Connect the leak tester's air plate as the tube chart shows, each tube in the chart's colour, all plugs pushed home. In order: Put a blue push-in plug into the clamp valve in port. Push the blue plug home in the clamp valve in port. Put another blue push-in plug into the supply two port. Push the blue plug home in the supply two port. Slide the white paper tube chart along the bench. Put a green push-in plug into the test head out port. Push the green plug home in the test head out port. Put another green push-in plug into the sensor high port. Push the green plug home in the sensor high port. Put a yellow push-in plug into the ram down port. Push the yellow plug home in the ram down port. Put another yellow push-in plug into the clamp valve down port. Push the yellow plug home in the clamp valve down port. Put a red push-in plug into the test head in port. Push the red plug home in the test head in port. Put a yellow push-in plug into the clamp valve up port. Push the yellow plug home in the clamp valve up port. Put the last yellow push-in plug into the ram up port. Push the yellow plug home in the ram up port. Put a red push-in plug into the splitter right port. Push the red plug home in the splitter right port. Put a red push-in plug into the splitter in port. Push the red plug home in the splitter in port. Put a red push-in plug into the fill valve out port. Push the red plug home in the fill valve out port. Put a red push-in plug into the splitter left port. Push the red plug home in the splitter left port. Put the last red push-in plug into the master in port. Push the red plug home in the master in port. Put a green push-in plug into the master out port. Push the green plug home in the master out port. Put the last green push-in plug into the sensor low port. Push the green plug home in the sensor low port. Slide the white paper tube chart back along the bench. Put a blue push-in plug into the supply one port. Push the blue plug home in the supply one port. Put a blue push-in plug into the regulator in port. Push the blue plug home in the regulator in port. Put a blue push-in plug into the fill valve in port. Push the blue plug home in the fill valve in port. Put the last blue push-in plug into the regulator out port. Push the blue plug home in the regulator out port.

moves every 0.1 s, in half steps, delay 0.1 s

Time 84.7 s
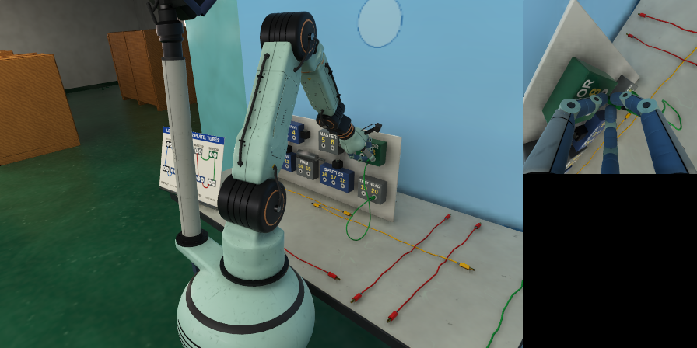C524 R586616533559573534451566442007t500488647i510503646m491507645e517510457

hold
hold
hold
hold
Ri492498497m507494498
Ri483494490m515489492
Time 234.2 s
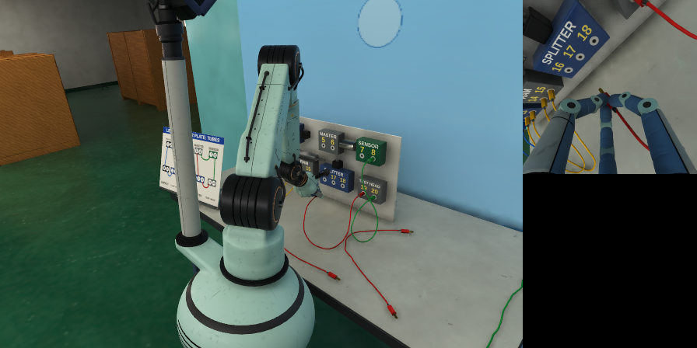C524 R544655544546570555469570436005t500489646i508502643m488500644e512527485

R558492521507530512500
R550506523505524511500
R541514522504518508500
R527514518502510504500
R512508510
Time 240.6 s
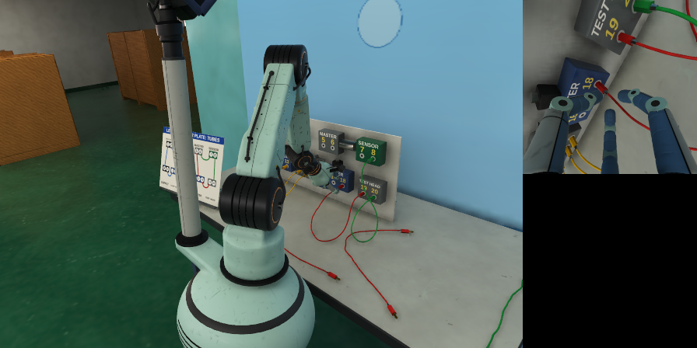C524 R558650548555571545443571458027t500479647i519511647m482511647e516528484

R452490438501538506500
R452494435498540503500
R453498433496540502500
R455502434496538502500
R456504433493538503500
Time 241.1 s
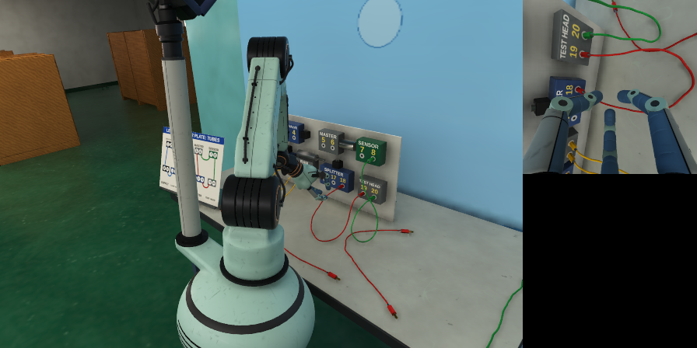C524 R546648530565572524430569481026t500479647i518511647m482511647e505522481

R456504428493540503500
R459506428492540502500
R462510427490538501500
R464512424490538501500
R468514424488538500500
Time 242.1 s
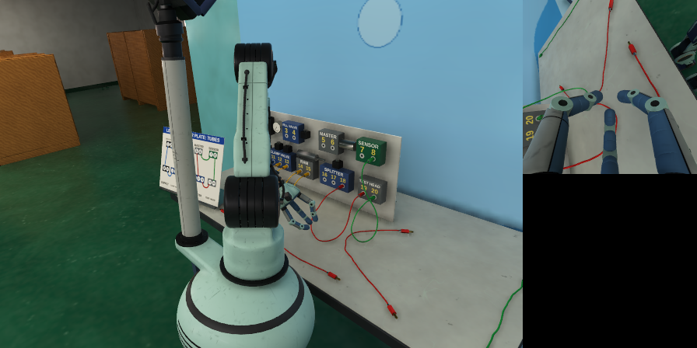C524 R530654490562570465432570520026t500479647i518511647m482511647e495526486

R514526454490540501500
R520526463492538502500
R525528469494538501500
R529530474496538502500
R530530476496536502500
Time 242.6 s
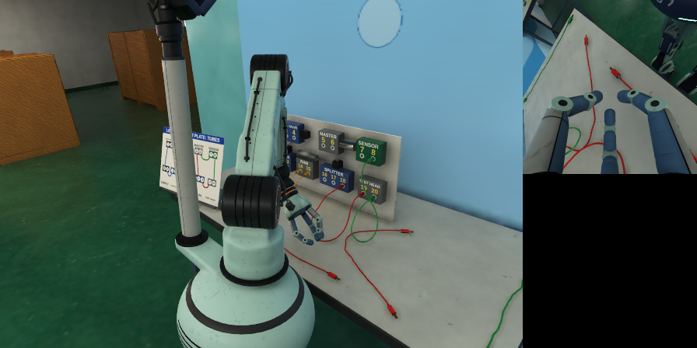C524 R534661478544567441442572538026t500479647i518511647m482511647e505534492

R528528480497532501500
R523526484499528502500
R515520488499520502500
R508516491499514502500
R504510498500506500500
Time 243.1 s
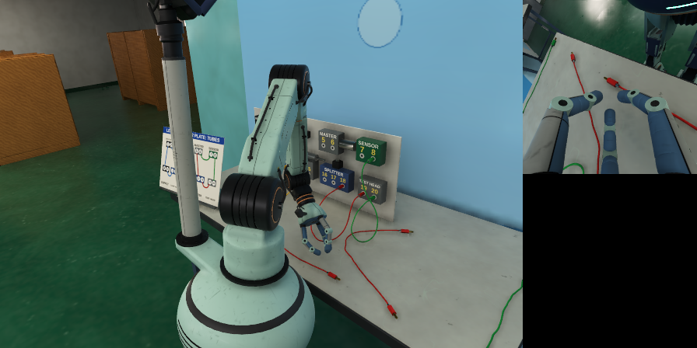C524 R539668473526567430452572550026t500479647i518511647m482511647e518541494

hold
R500500500
hold
R501502496
R505516482500498500500
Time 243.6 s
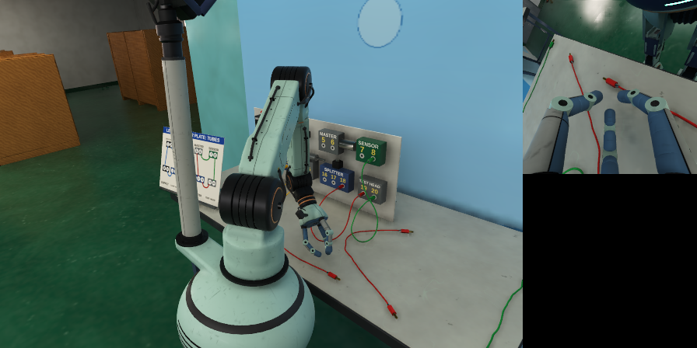C524 R539669473525567430453572551026t500479647i518511647m482511647e519543495

R509532465
R511540454500496500500
R511542454500496500500
R510534463
R506522476
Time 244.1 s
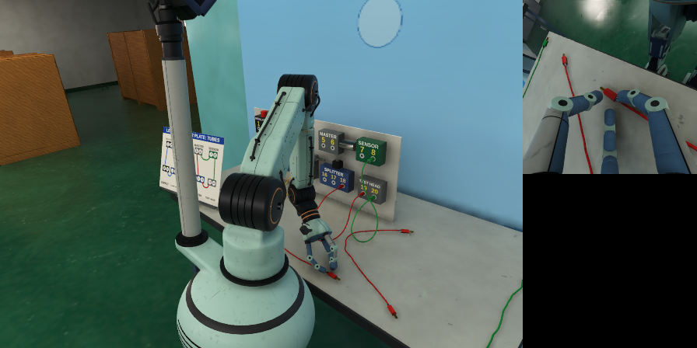C524 R542677464527566430451572550026t500479647i518511647m482511647e524549497

R504512486
R502508494m497506503
Rm496508503
Rm495509504
Rt500509500i492495500m510500500
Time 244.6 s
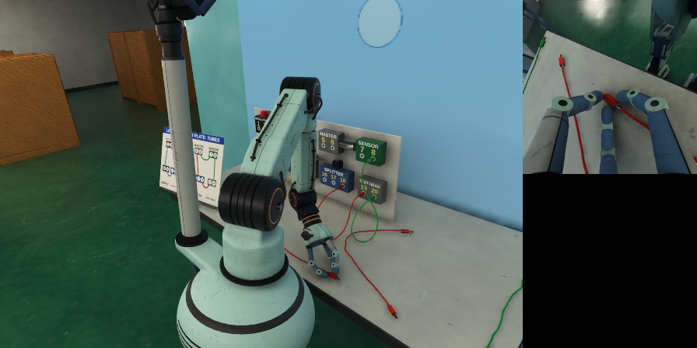C524 R543680461527567431452572550022t500479647i518510647m485503644e526551497

Ri482490493m521493488
Ri484491493
Ri487497494m514497491
Rt500503499i486499494m514499493
Rt500504499i486498494m515499493
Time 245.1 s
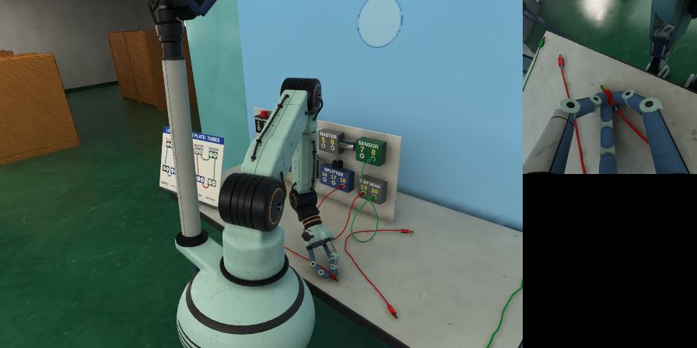C524 R543680460527567430451572550008t500487647i514506647m492499642e526551497

Rt500505498
hold
hold
Rt500500499
hold
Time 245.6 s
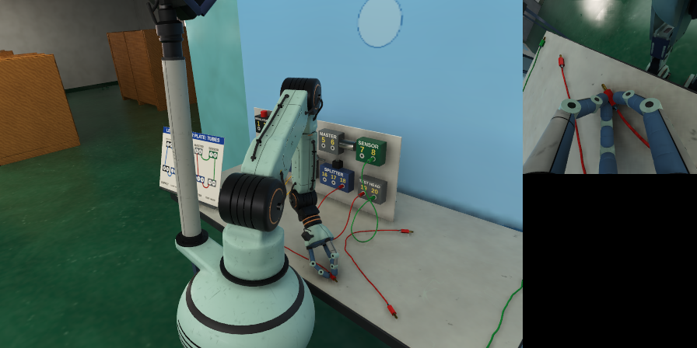C524 R543680461527566430451572550007t500488647i513506647m492498642e526551497

hold
Rt500501500
Rt500501500i490498496m510498495
R501498503i496499499m504500499
R498494506t500499499i501501500m499501500
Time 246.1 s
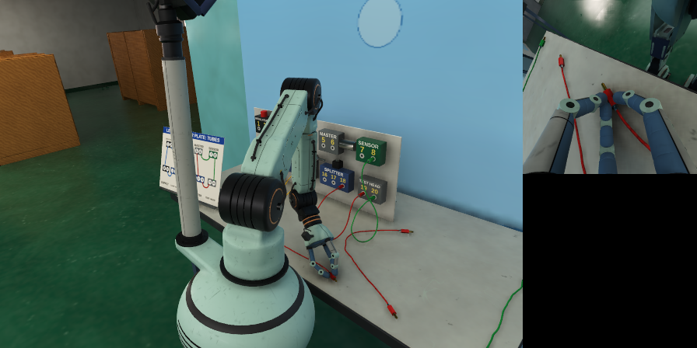C524 R543680461527566430451572550008t500487647i513506647m492497642e526551497

R494488513t500497500i503501500m497502500
R491480521500498500500t500495500i505502500m495503500
R489470528501496498500t500494500i505503500m493508503
R487462534504494498500i502502500m493509504
R486456539m495508503
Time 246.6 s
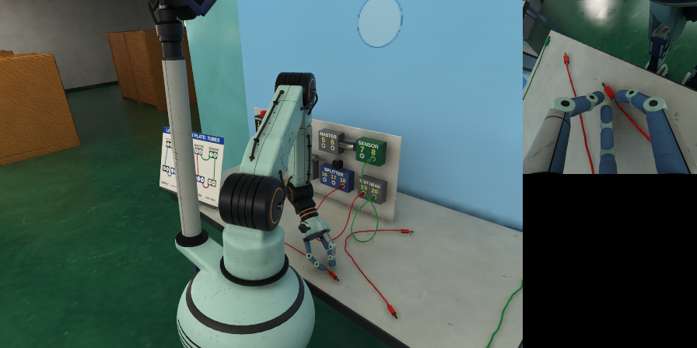C524 R541676465528567431451572549017t500482647i518509647m488501643e522547497

R486456539m497505502
R493478522497504501500m498503501
R498500506496506502500
R503508499496504502500
Rm500501500
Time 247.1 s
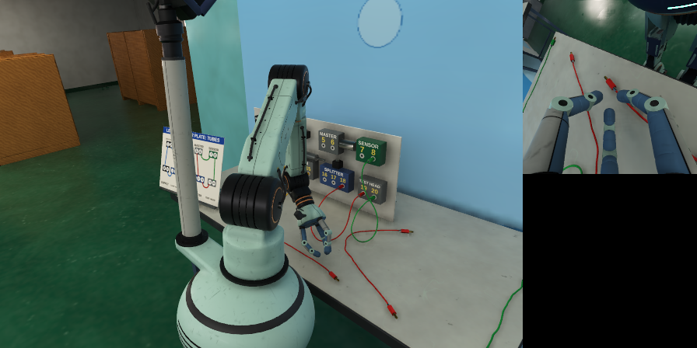C524 R538668472528567431451572550025t500480647i518510647m483509646e518542495

Rm500501500
hold
R501502498500502500500
R506506494500510500500
R512514486500520500500
R517522478500524500500
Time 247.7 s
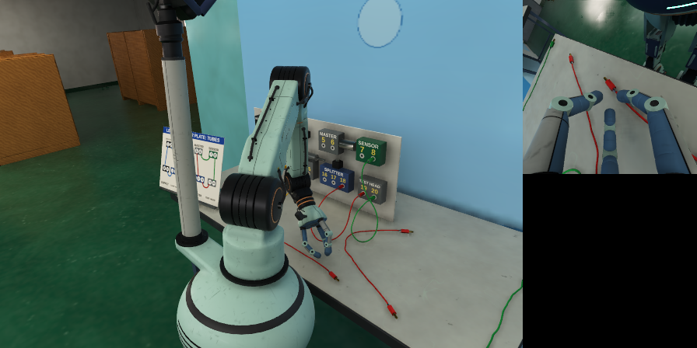C524 R539669471525566430453572551025t500480647i518510647m483510647e520543495

R519530472500526500500
R518534466500526500500
R516534465500522500500
R511530469500514500500
R506522476500508500500
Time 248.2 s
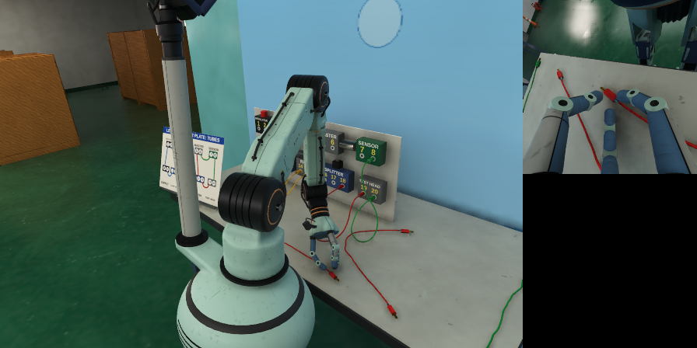C524 R543677464509566425465572560025t500480647i518510647m483510647e532550494

R502512487
R500508493m496505502
Rm495508503
Rm494509504
Rt500509500i491496500m503503503
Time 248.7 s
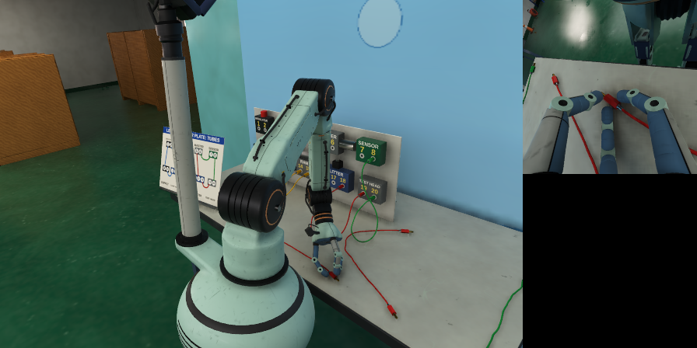C524 R544679461507567426468572562021t500480647i518510647m486504644e534552493

Ri478488487m503503502
Ri478488487m519494491
Ri479489485m523493485
Ri478492484
R500500500500500500500i477494484
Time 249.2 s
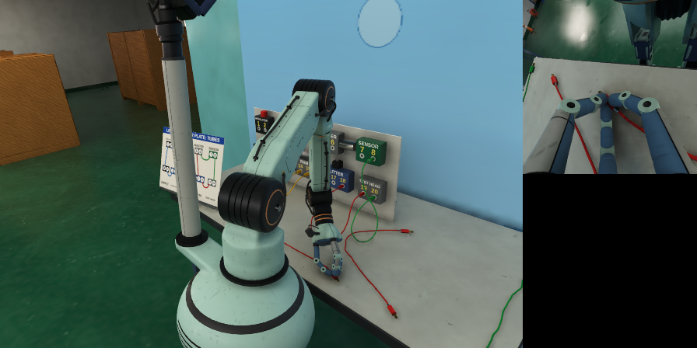C524 R544680460506566425467572561006t500487647i509501643m489500644e535552493

Rt500503499m521496487
hold
Rt500505498m522497487
hold
hold
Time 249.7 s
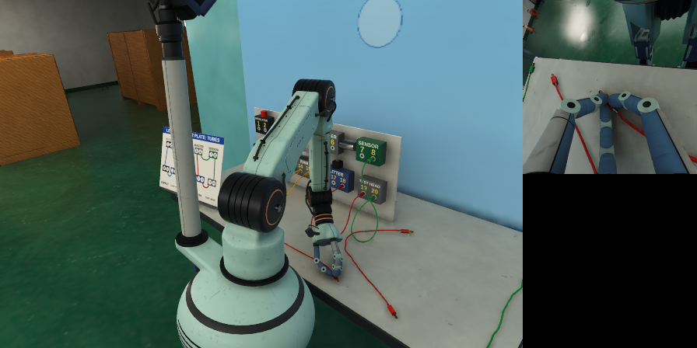C524 R544680460506566425468572561006t500488647i508501642m488499644e535552493

R500490500
R500478500
R500466500
R500462500
R500474500
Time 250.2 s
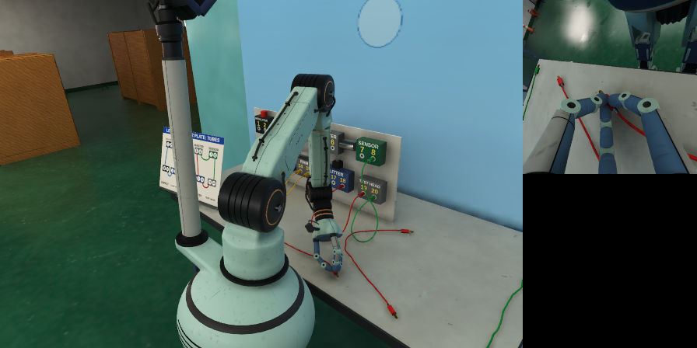C524 R544676460506566426468572561005t500488647i508501642m488499644e534548492

hold
hold
R500500500
R500498500
R498488503500494500500
R493478510502486501500
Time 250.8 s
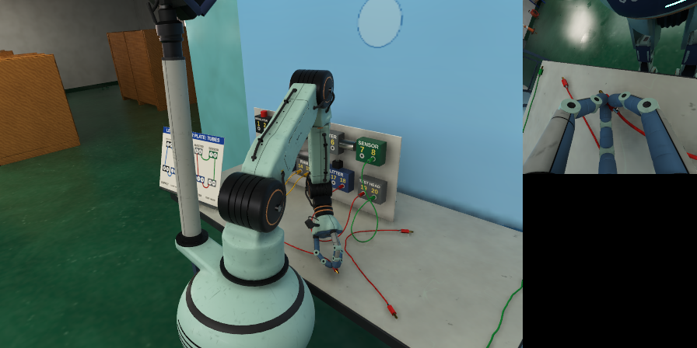C524 R544672460506566425467572561005t500488647i508501642m488499644e533545490

R487474520502476501500
R479472529500470500500
R475474538500468500500
R475476546499466502500
R475480548501464503500
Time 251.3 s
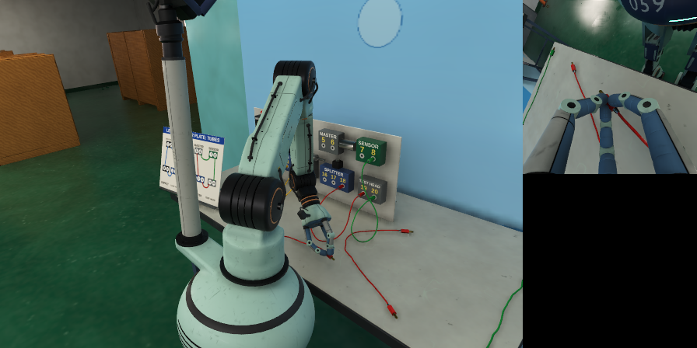C524 R540665468524567430453571552005t500488647i508501642m488499644e522539491

R475480553502462501500
R477482554503464499500
R476484558503464499500
R478486562503464502500
R480486566505464503500
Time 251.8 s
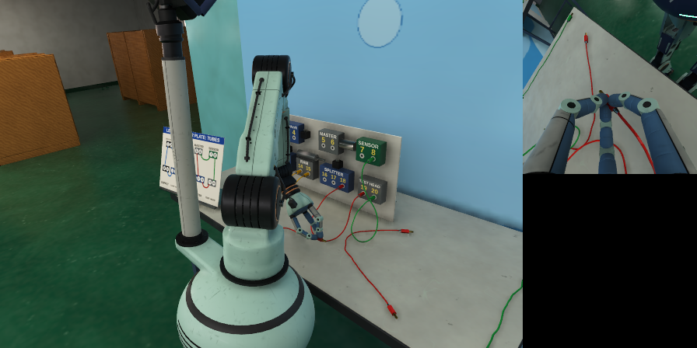C524 R534661481544568442439570536005t500488647i508501642m488499644e507534492

R482488567505464503500
R484488568505464503500
R487488571506464502500
R489488574506462502500
R494490575503462502500
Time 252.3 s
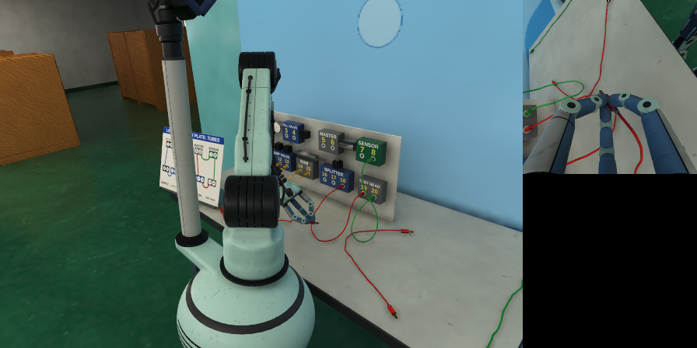C524 R530657502560572465427567514005t500488647i508501642m488499644e497531491

R498492573503464502500
R499492574503464502500
R501492575505464503500
R506492571503462502500
R509492570503462499500
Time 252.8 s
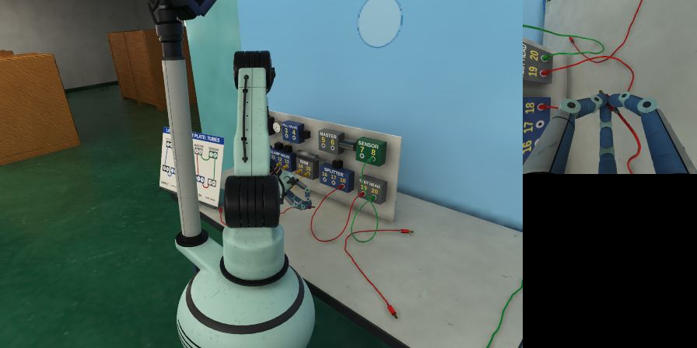C524 R529655523566574488425565490005t500488647i508501642m488499644e494531491

R512492570503462499500
R513494571503464499500
R518494571503464499500
R520494571501462498500
R523494570501462498500
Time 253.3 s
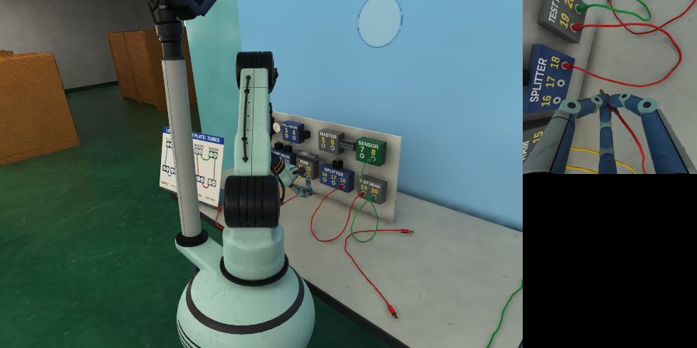C524 R532653541566574510431566469005t500489646i508502643m488499644e495531491

R526496570501464498500
R531500573499464497500
R535504571501466496500
R534510558501472496500
R530514546499480497500
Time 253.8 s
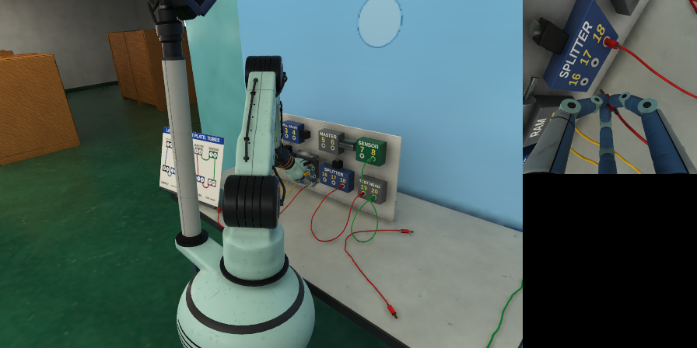C524 R541653563561573532449567446005t500489646i508502643m488499644e501534493

R522512529499490497500
R511508512501496498500
R505504503
hold
R502500501
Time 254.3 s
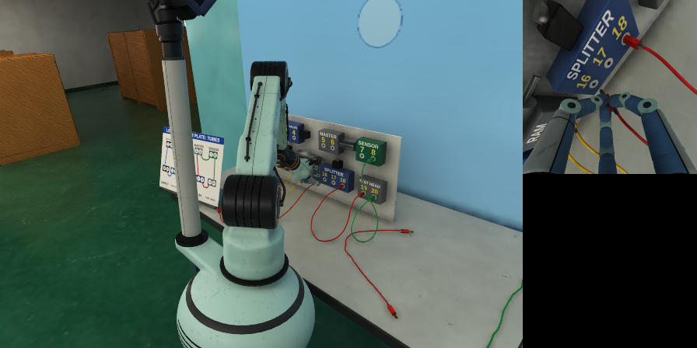C524 R544655568559572536454567443005t500489646i508502643m488499644e505538496

hold
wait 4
R508502503502488497500
R514502507504480493500
R517502511503486495500
R516500513
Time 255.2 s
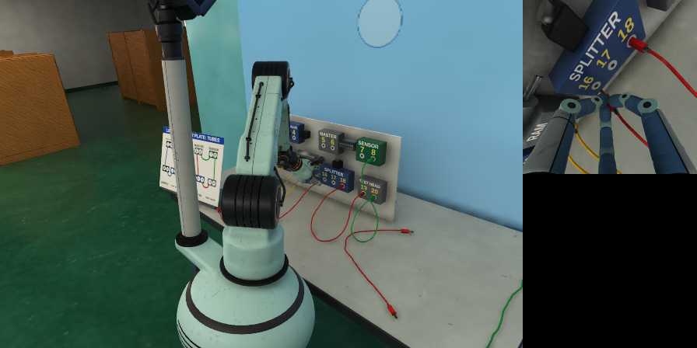C524 R546655569558570542460570441005t500489646i508502643m488499644e506539496

R515500514
R513498513
R510498511
R511498509
R507500507
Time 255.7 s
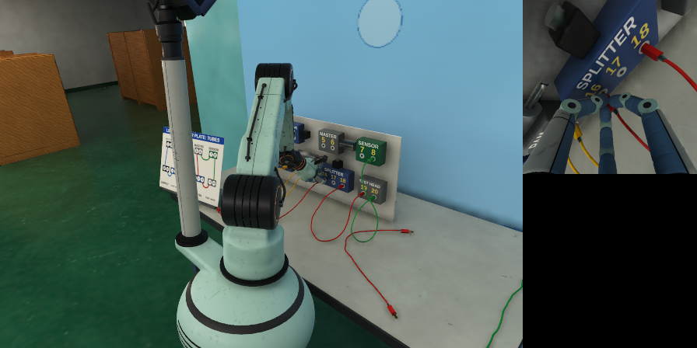C524 R550655573558569543461570440005t500490646i507503643m487499644e508540496

hold
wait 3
Rt500499501i483493488m517495490
R502498501t500499500i493497496m507499497
R500498500500502500500i501500500m499501500
R497496498500506500500t500497499i503502500m497502500
